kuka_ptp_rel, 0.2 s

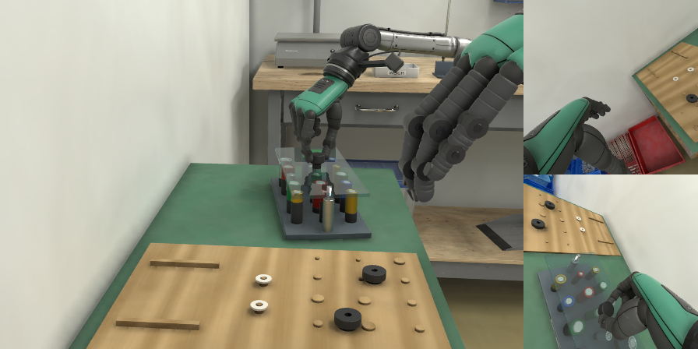R joints 133 86 -113 107 104 -60 -20, 517 -349 924, 3 -2 -100, 79 62 1, 11, tips 18 28 124, 15 63 125, 7 45 62, -10 43 55, -22 42 51. L joints 107 79 -51 122 88 -99 41, 441 295 1094, 0 1 -100, -100 1 0, 96, tips 15 12 123, 21 -106 124, 4 -106 125, -13 -107 122, -28 -104 102. Torso joints 161. Base. Camera 603 702 1227, 1 -95 -31, -100 -1 1

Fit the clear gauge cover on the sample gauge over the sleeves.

R: PTP_REL {A1 -0.63, A2 0.18, A3 -0.21, A4 0.33, A5 -0.34, A6 0.79, A7 -0.01}
R: GRIP(0.0)
